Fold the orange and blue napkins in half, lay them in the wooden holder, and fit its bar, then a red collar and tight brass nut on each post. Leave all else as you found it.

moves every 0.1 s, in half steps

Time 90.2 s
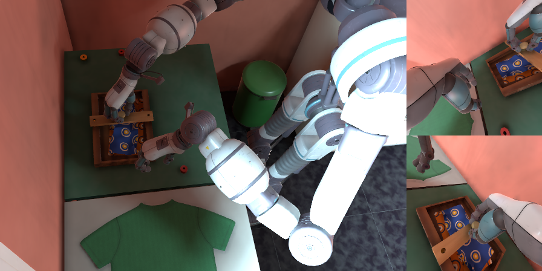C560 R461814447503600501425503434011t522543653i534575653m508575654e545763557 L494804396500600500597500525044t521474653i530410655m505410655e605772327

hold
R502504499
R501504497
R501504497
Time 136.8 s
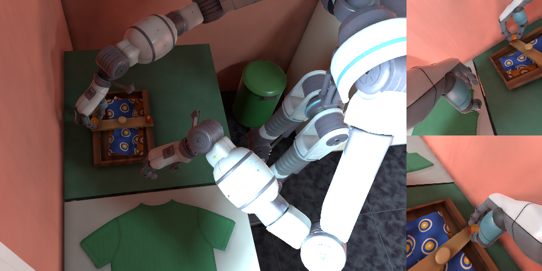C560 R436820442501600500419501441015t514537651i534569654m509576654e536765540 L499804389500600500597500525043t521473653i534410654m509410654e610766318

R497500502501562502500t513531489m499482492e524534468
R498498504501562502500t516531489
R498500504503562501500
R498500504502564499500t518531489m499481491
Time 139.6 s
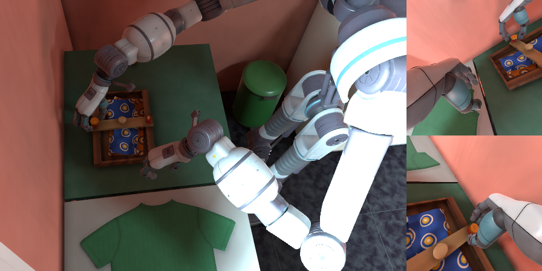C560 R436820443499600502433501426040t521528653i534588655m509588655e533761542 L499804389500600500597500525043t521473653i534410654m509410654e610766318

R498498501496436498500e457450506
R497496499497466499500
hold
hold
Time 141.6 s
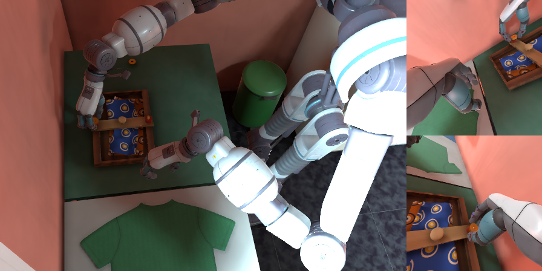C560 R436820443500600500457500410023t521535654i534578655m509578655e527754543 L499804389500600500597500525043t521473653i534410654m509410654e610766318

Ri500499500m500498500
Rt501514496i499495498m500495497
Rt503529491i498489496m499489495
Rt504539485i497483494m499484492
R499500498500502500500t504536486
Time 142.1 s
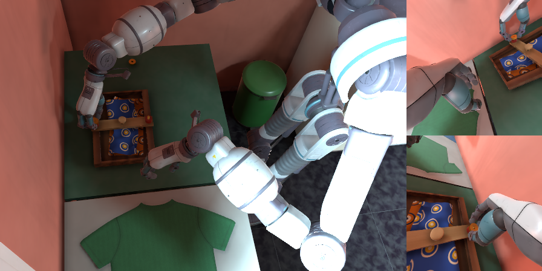C560 R436820443500600500457500410018t521537653i534577654m509576654e527754543 L499804389500600500597500525043t521473653i534410654m509410654e610766318

R499500498500522500500t505536486i498482494
R501500497500546500500m498484493
R501500497500560500500t507536486i497483494
R499500498500564500500
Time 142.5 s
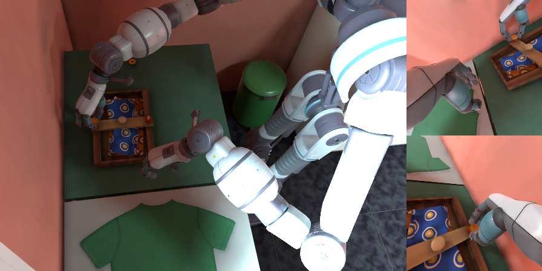C560 R436820443500600500434501425017t516538653i534574654m508576654e531758544 L499804389500600500597500525043t521473653i534410654m509410654e610766319

R499500498500564500500
R499500498501562502500t512535486i497485494
R497498499501542502500
hold
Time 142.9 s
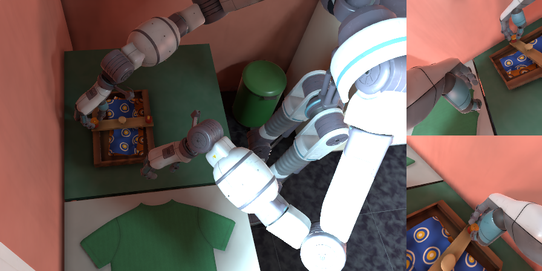C560 R436820443501600500410501455014t515540652i535573653m508576654e536765540 L499804389500600500597500525043t521473653i534410654m509410654e610766318

R496498500t514534487m500482492
hold
R496498500501506502500
R497498499500526500500t515535486
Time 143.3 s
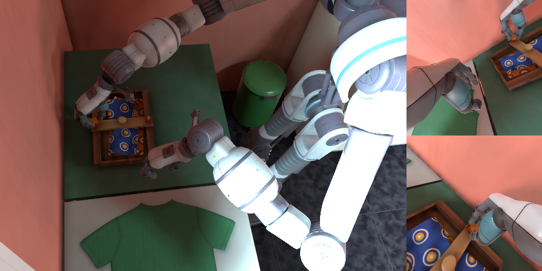C560 R436820443500600500410500457015t516539652i535573653m509576654e536765539 L499804389500600500597500525043t521473653i534410654m509410654e610766318

R497498499500546500500
R496498500500538500500
R497500502501518502500
Rt518535486i496487495m499481491
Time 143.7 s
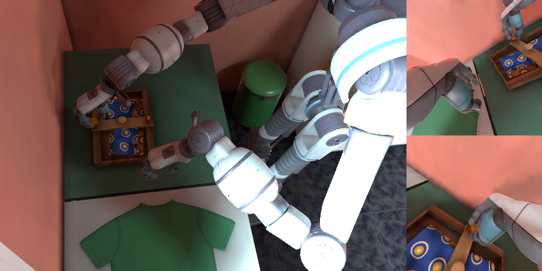C560 R436820443500600500403500477015t514539652i535572653m509577655e539769535 L499804389500600500597500525043t521473653i534410654m509410654e610766318

hold
Rt516528490i497490496m499484492
Rt506511498i498496499m499494498
Rt500499500i500501500m499500500
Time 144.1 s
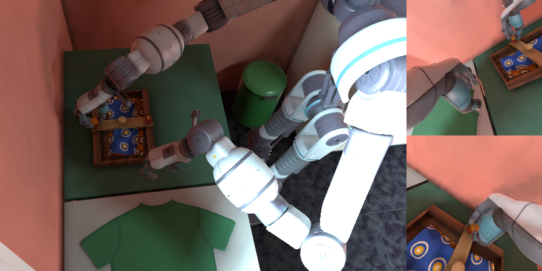C560 R436820442500600500403500477016t514538652i535572653m509578655e539769535 L499804389500600500597500525043t521473653i534410654m509410654e610766319

hold
Rt501500500i500501500m500501500
Rt501500500
Rt501499500i500501500m500503500
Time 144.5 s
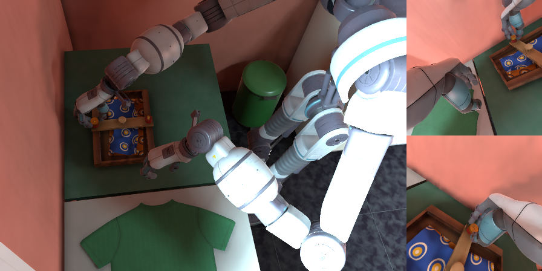C560 R436820443500600500402500478021t514536652i536575654m509579655e539769535 L499804389500600500597500525043t521473653i534410654m509410654e610766319

Rt503495500i499506500m500506500
Rt506491500i500512500m500508500
Rt506490500i498515500m500509499
Rt504494501i499509501m500506500
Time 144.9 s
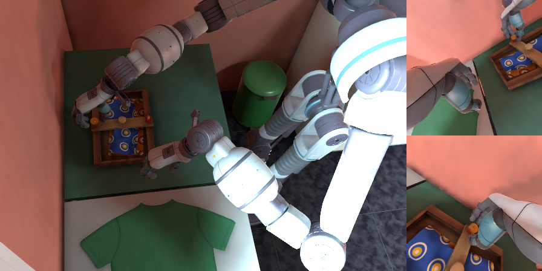C560 R436820443500600500402500479042t520527653i534589654m509588654e539769535 L499804389500600500597500525043t521473653i534410654m509410654e610766319

Rt502498501i499503501
hold
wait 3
R499498498
hold
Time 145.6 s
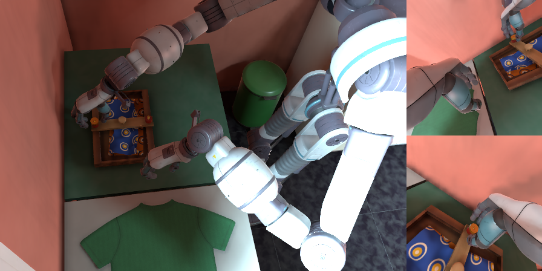C560 R436820443500600500402500478044t521526654i534590655m509590655e539769534 L499804389500600500597500525043t521473653i534410654m509410654e610766319

hold
hold
R500484500e493492507
R501468502
R502452511
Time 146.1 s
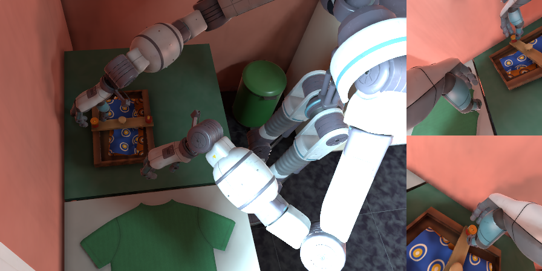C560 R436816443500600500402500479044t521526654i534590655m509590655e537768535 L499804389500600500597500525043t521473653i534410654m509410654e610766318

R508448523
R515460552500504500500
R525480579
R529498598501504497500
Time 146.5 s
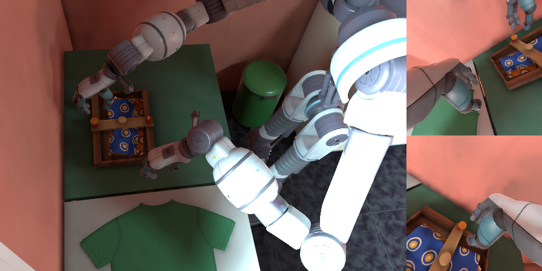C560 R439809453499600500402499480044t521526654i534590655m509590655e540766545 L499804389500600500597499525043t521473653i534410654m509410654e610766318

R532500601499504498500e539486587
R532500601499506498500e542482587
R532502601502506499500e547480584
R530500599502506499500e546478580
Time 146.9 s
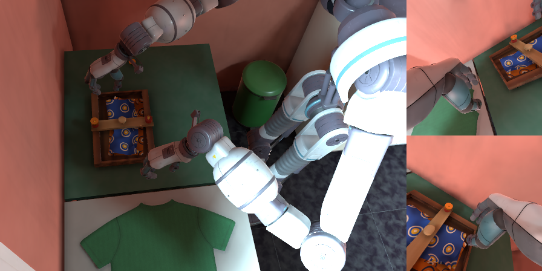C560 R446808474500600500401500484044t521526654i534590655m509590655e550763563 L499804389500600500597500525043t521473653i534410654m509410654e610766318

R530500599e549472580
R530502599499504498500e551470579
R530500599499504498500e550464577
R530502599499506498500e550460575
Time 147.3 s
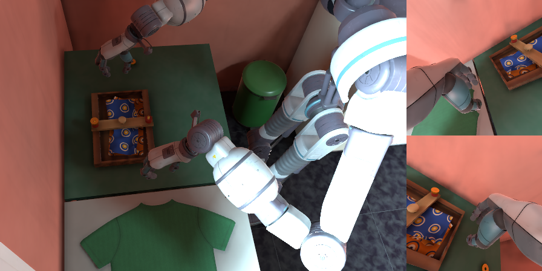C560 R452808495500600500401500487044t521526654i534590655m509590655e560757580 L499804389500600500597500525043t521473653i534410654m509410654e610766318

R530502599500506500500
R530502599
R531508597502504499500
R527526587502506499500
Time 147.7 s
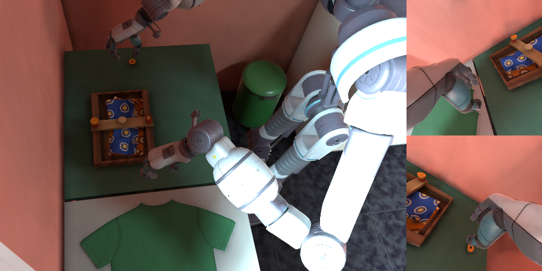C560 R458809513500600500401500490044t521526654i534590655m509590655e572747595 L499804389500600500597500525043t521473653i534410654m509410654e610766318

R522546571
R515558545499502498500
R504558521
R502548506
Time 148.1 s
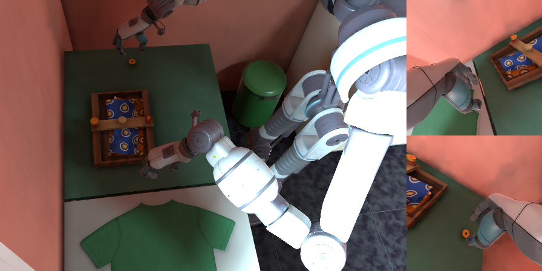C560 R462820526500600500400500492044t521526654i534590655m509590655e578745599 L499804389500600500597500525043t521473653i534410654m509410654e610766318

R500534500
R500516500
hold
R500500500
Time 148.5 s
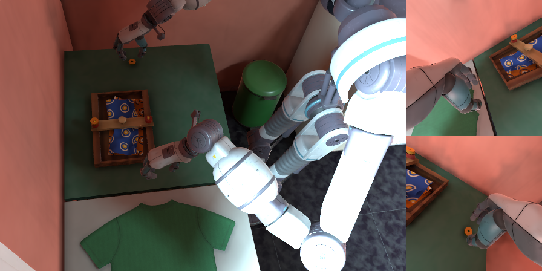C560 R462824527500600500400500492044t521526654i534590655m509590655e578747597 L499804389500600500597500525043t521473653i534410654m509410654e610766318

hold
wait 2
R500512500
R501524497e498508494
R501532497e499512491
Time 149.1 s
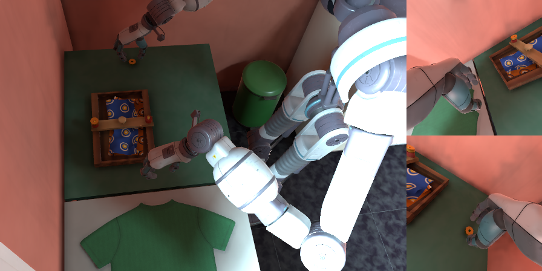C560 R462827526501600500400501492044t521526654i534590655m509590655e578748597 L499804389500600500597500525043t521473653i534410654m509410654e610766319

R499532498e501512490
R500530500
R502524499
R503516501
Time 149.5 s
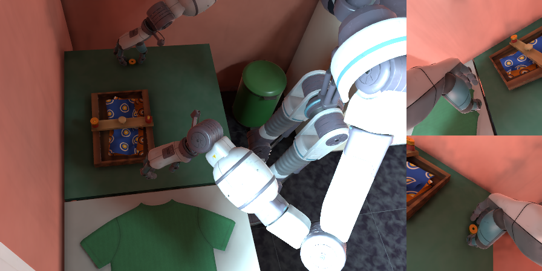C560 R462833526501600500400501492044t521526654i534590655m509590655e578751595 L499804389500600500597500525043t521473653i534410654m509410654e610766319

hold
hold
Rt500504500i500497500m500498500
Rt500507500i500494500m500495500
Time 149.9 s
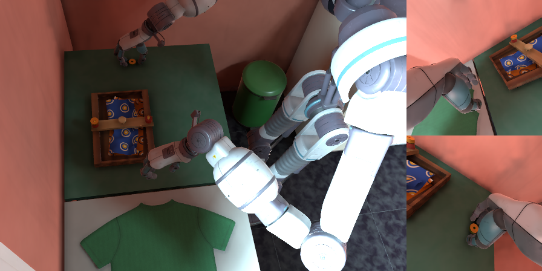C560 R462833526500600500400500492041t521527654i534588655m509589655e579751595 L499804389500600500597500525043t521473653i534410654m509410654e610766319

Ri500494500
Rt500507500i500494500m500494500
Rt500507500i500494500m500494500
Rt500507500i500494500m500494500
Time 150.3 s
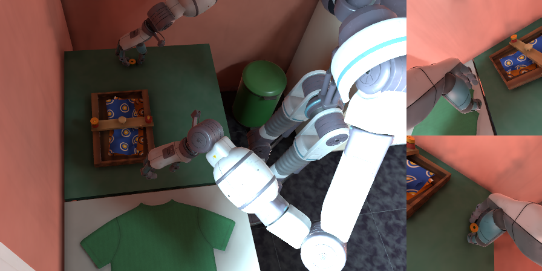C560 R463833526501600500400501492029t521531654i534580655m509582655e579751595 L499804389500600500597500525043t521473653i534410654m509410654e610766319

Rt500508499i500493500m500494500
Rt500509499i500493500m500494500
Rt500508499i500493500m500494500
Rt501506498i499497499m500498499
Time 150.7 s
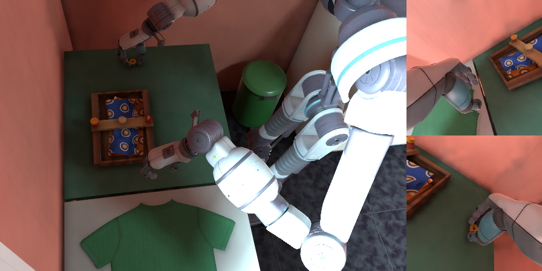C560 R462833526501600500400501492020t521535654i534574656m509577656e579751595 L499804389500600500597500525043t521473653i534410654m509410654e610766319

Rt501513496i499495497m500496497
Rt502521494i498492496m500493496
Rt502522494i498490497m500491496
Ri498491497
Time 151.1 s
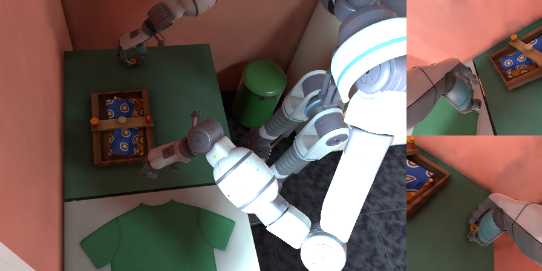C560 R463833526501600500400501492018t521536653i534574655m509577654e579751595 L499804389500600500597500525043t521473653i534410654m509410654e610766319

hold
hold
R498486501
R498470501
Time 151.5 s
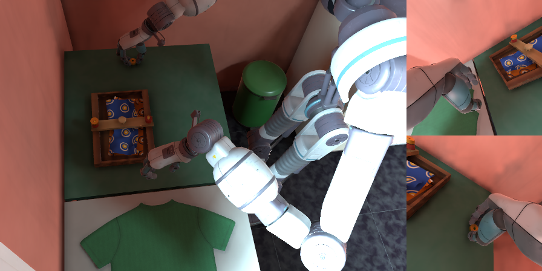C560 R462831526501600500400501492018t521537653i534573654m509577654e579750595 L499804389500600500597500525043t521473653i534410654m509410654e610766319

R497448499t503518495i499493498m499492497
R501434497t502515496i499494498m499494497
R504418488500494500500
R507414474500486500500t502517496i499493498m500493497
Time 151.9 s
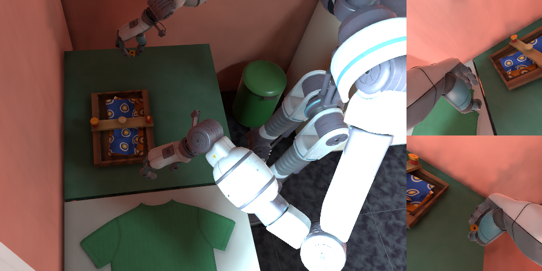C560 R463817524500600500401500489018t521537653i534574655m509577654e578745599 L499804389500600500597500525043t521473653i534410654m509410654e610766319

R511432455500476500500t503518495i498492498m500491497
R516460440500468500500t503520494i498491497
R520484430499462498500m499490496
R518494432499462498500
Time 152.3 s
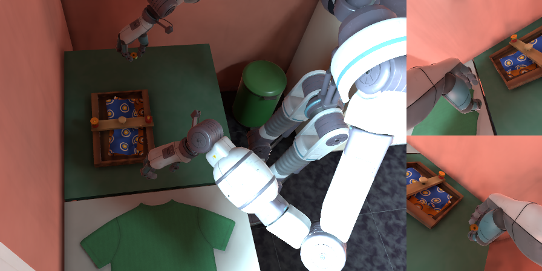C560 R466809512500600500406500466018t521537653i534574655m509577655e574741600 L499804389500600500597500525043t521473653i534410654m509410654e610766319

R520500430500462500500
R520502430500462500500
R518500429497462499500
R518500432497464499500
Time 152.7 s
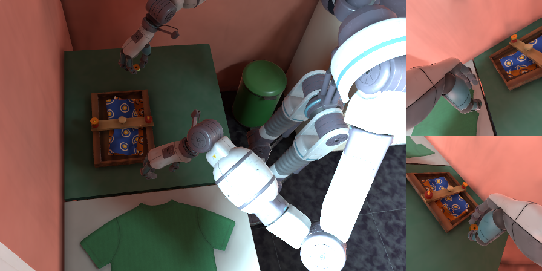C560 R470809497500600500419500442018t521537653i534574655m509577654e569742597 L499804389500600500597500525043t521473653i534410654m509410654e610766319

R518500432499464498500
R518500432500464500500e464506478
R520500430500462500500
R520500430497462499500
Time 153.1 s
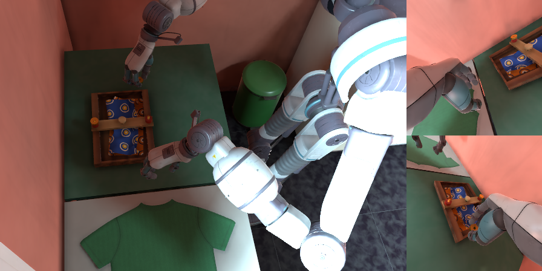C560 R474809482500600501437501422018t521537653i534574655m509577654e562744592 L499804389500600500597500525043t521473653i534410654m509410654e610766319

R518500432497464499500
R519502433499464498500
R520500430500462500500t502516496i499492498m500491497
R518498432500462500500t501514496i499493498m500492497
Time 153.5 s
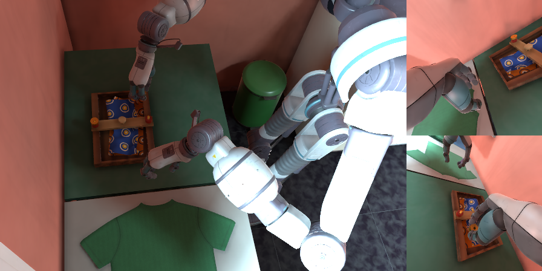C560 R478810468500600500461500408018t521537653i534574655m509577655e554747584 L499804389500600500597500525043t521473653i534410654m509410654e610766319

R519500433499464498500t501516495i499492497
R517500437499468498500t501514496i499493497
R515500445500472500500t502517495i498492497m499491496
R512500456500476500500t502515496i498494498m499492497
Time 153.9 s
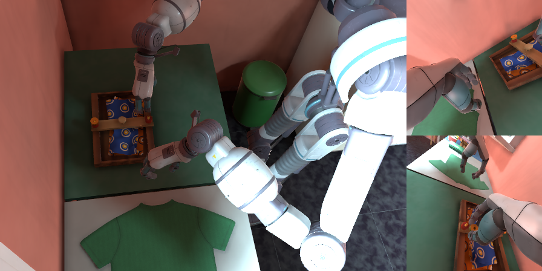C560 R481810455500600500482500402018t521537653i534574654m509577654e546750575 L499804389500600500597500525043t521473653i534410654m509410654e610766319

R510500467500482500500t502514496
R507500477500488500500i499494498m500493497
R502500489499494498500
R501500497
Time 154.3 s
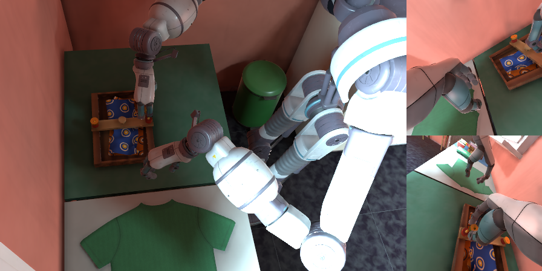C560 R483810451500600500490500400018t521537653i534574654m509577654e543751571 L499804389500600500597500525043t521473653i534410654m509410654e610766319

hold
hold
hold
R512504504
R520510509
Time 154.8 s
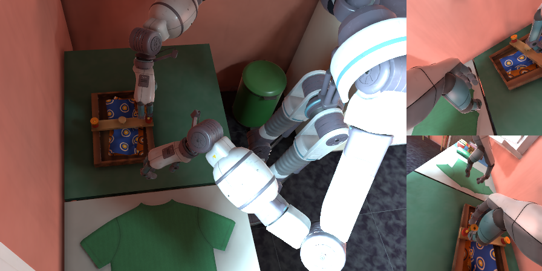C560 R483810452501600500490500401018t521537653i534574654m509577654e544751571 L499804389500600500597500525043t521473653i534410654m509410654e610766319

R516514506
R506512501
R498512497
R497512495
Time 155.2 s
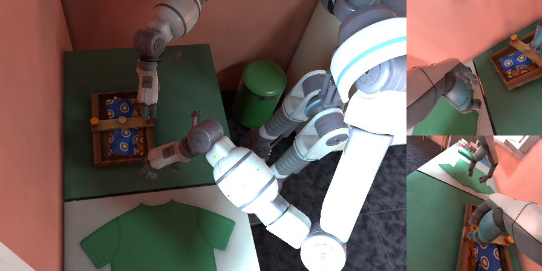C560 R485813452500600500490500401018t521537653i534574654m509577654e545752572 L499804389500600500597500525043t521473653i534410654m509410654e610766319

R497510495
R498508497
R498508497
R498508497
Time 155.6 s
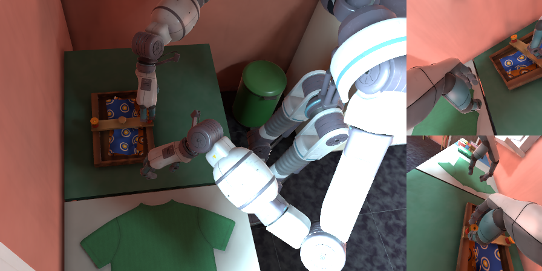C560 R485815451500600500490500401018t521537653i534574654m509577654e545753571 L499804389500600500597500525043t521473653i534410654m509410654e610766318

R499506498
R500504500
R500504500
R500506500
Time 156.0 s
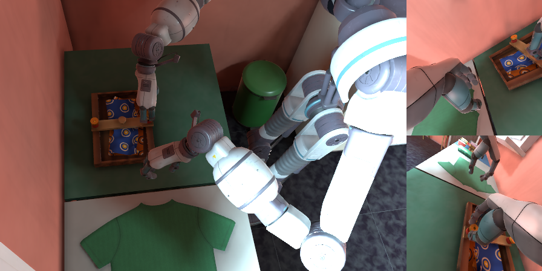C560 R484816451500600500490500401018t521537653i534574654m509577654e545753570 L499804389500600500597500525043t521473653i534410654m509410654e610766319

Rt501515496i499493498m500492497
Rt501517496
Rt501519495i499492498m499491497
Rt502520494
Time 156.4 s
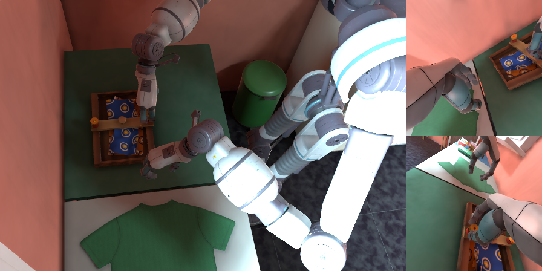C560 R485816451500600500490500401018t521537653i534574654m509577654e545754570 L499804389500600500597500525043t521473653i534410654m509410654e610766319

R500502500
R500494500i498492497
R498486501
R498478501t501516496i498493498
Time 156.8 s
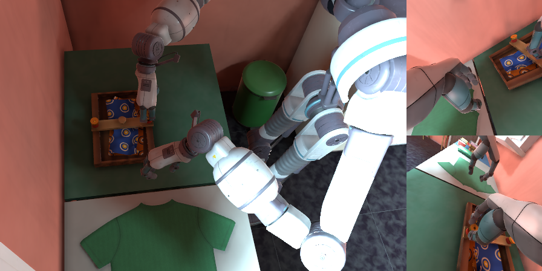C560 R484815451500600500490500401018t521537653i534574655m508577654e545753571 L499804389500600500597500525043t521473653i534410654m509410654e610766319

R498474501t501513497i499494498m500492497
R494478502
R488484500m500493497
R491492501
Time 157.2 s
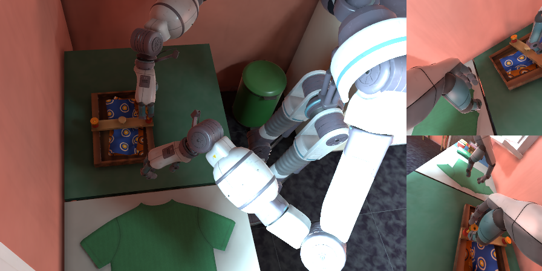C560 R483810451500600500490500401018t521537653i534574654m508577654e544752571 L499804389500600500597500525043t521473653i534410654m509410654e610766319

hold
hold
hold
hold
R509504503
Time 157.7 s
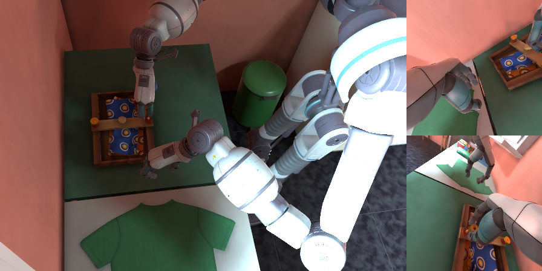C560 R483810452500600500490500401018t521537653i534574654m508577654e544751571 L499804389500600500597500525043t521473653i534410654m509410654e610766319

R519510507
R515514505
R504514500
R497512495
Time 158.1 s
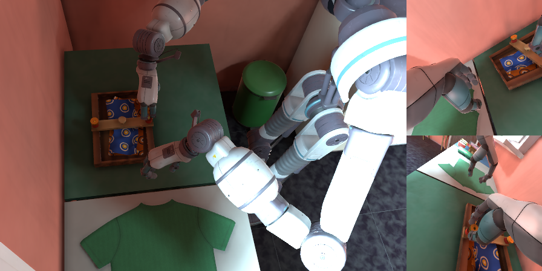C560 R485812452500600500490500401018t521537653i534574654m508577654e545752572 L499804389500600500597500525043t521473653i534410654m509410654e610766319

R495512496
R495510496
R498510497
R500508496
